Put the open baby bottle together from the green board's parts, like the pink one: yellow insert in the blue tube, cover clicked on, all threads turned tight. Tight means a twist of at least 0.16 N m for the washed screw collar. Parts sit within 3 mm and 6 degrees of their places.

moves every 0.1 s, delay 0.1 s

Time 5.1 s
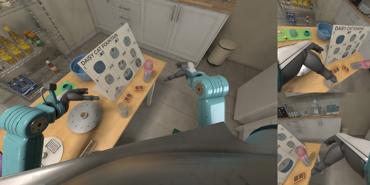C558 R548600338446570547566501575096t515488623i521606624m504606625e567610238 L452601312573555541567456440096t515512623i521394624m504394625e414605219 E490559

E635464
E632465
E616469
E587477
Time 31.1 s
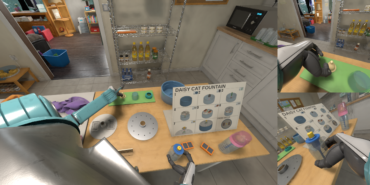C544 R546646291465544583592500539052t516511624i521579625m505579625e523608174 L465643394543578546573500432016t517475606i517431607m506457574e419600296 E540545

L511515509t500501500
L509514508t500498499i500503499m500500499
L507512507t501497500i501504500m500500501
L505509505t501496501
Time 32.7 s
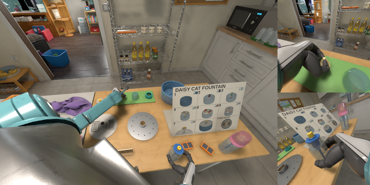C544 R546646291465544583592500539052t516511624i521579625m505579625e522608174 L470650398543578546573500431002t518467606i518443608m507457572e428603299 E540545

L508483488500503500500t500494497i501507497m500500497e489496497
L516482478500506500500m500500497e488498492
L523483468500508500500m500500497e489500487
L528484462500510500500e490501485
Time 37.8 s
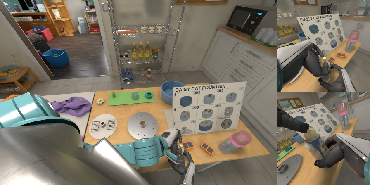C544 R546646291465544583592500539052t516511624i521579625m504579625e522608174 L546622292560578480469499405013t517473606i518434608m507456566e442613280 E540545

Rt500523497i500486499m501491498 L497494500t499505500i499494499m500500506
Rt501535492i499478496m501487497 L495488503500500501500t499511502i499489500
Rt502537491i499478495m501487496 L493485511501500504500t497515507i498484507e505499513
Rt503538490i499477494m500485496 L492485520503500507500t498516513i498482516
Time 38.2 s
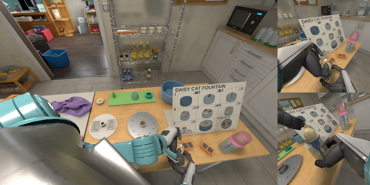C544 R546646291465544583592500539050t515512624i521577626m504578625e522608174 L545618293559578480470499405024t516480607i517426608m507457573e442613281 E540545

L489490532504501510500t499517516i499485516
L485495541504501513500t502519511i500483509
L481500545504500513500t501515505i501491503
L479506546503500511500i500492500e489488531
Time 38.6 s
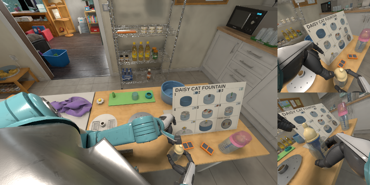C544 R546646291465544583592500539050t515513624i521577625m504578625e522608174 L539615307546587485469500405057t516502624i515403625m507457574e445611291 E540545

L480510547503500509500t499503500i500497500e484486529
L483512548503500508500t499501500
L486512549503500508500
L488512550503501508500
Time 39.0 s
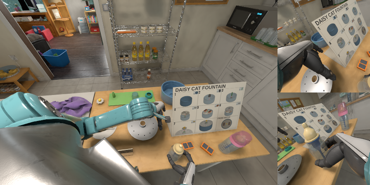C544 R546646291465544583592500539050t515513624i521577625m504578625e522608174 L530620328534593488469499405066t515508624i515398625m507457574e440606303 E540545

L489513550503501507500
L489513551503500507500
L490512551503500507500
L491512551503500507500
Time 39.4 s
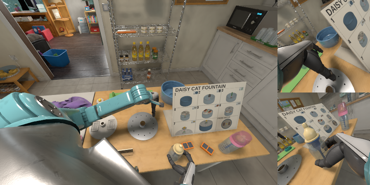C544 R546646291465544583592500539050t515513624i521577625m504578625e522608174 L525625350523597492468500405066t515508624i515398625m507457574e438600312 E540545

L492513551503500507500
L493513551503500507500
L494513550503500507500
L495513550503500507500
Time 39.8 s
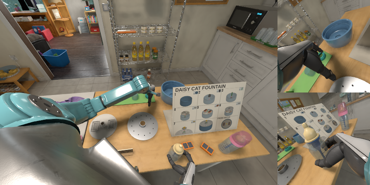C544 R546646291465544583592500539050t515513624i521577625m504578625e522608174 L522631372512599495467499406066t515508624i515398625m507457574e441595319 E540545

L498513550503500507500
L500514547503500507500
L502515537503500505500
L503516526502501504500
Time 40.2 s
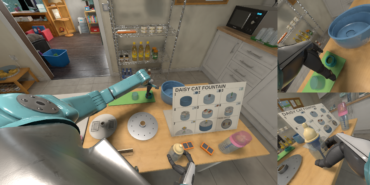C544 R546646291465544583592500538050t515513624i521577625m504578625e522608174 L520637393502600498467499405066t515508624i515398625m507457574e451590326 E540545

L502515514
L501511505
L501506500
hold
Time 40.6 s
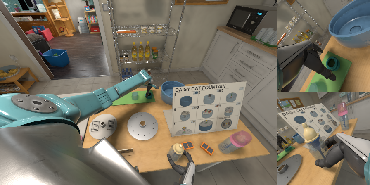C544 R546646291465544583592500539050t515513624i521577625m504578625e522608174 L521642398500600499467499406066t515508624i515398625m507457574e458589328 E540545

hold
hold
Lm499500501
Lt500501500i503499500m499499512
Lt500502500i506497500m498486535
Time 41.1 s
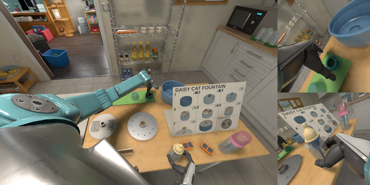C544 R546646291465544583592500539050t515513624i521577625m504578625e522608174 L521642398500600499467499406065t515508624i515398625m506457574e458589327 E540545

Lt500503499i507496499m499456548
Lt500503499i506497499m501442538
Lm502452518
Lm502473502
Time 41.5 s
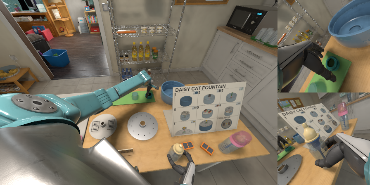C544 R546646291465544583592500539050t515513624i521577625m504578625e522608174 L521642398500600499467499406091t515511623i523398625m505411625e458589327 E540545

Lm501489500
hold
Lm500498500
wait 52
L500502500t500492502i500501500m500504500
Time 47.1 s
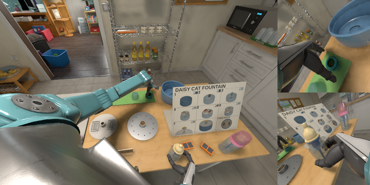C544 R546646291465544583592500539050t515513624i521577625m504578625e522608174 L521642398500600499467499406096t515512623i523398626m507394626e458589327 E540545

L500504500t500486502i500507500m500509500
L501506500t500485501i501508500m500511500
L501506500t500489500i501506499m500511500
L501506500t500493499i500507499m500511500
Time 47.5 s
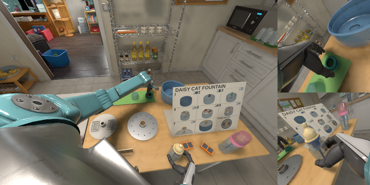C544 R546646291465544583592500539050t515513624i521577625m504578625e522608174 L521644398500600499467499406078t515498625i524407626m507403626e458589327 E540545

L501507500t500499500i500499500m500502500
L501508500t501492500i500504500m500505500
L500509499t500499500
L500511499t500496500i500501500m500503500
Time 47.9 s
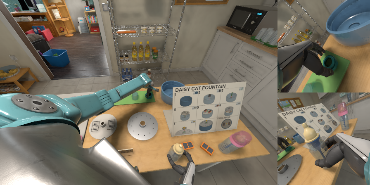C544 R546646291465544583592500539050t515513624i521577625m504578625e522608174 L521647398500600499467499406067t515492625i524410626m507410626e460590327 E540545

L500513500t500492500i500503500m500505500
L500511501t500497500
L500507500t500497500m500505500
L500503500t500497500i500503500m500505500
